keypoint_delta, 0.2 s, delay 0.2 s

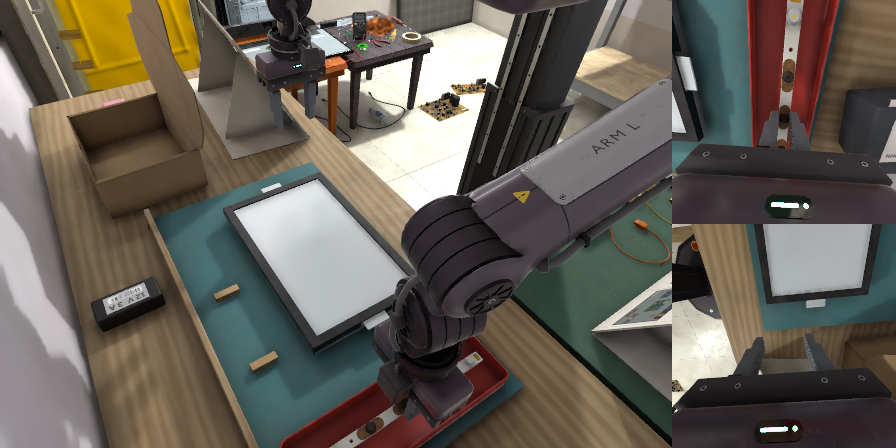R -71 428 705, 0 100 0, -85 0 -53, 54. L 97 535 219, -1 100 0, 53 0 -85, 14. Base. Camera 593, 1 71 70, 100 -2 0

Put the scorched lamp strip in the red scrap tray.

R500500500 L501527502491499510505499487 B500500500
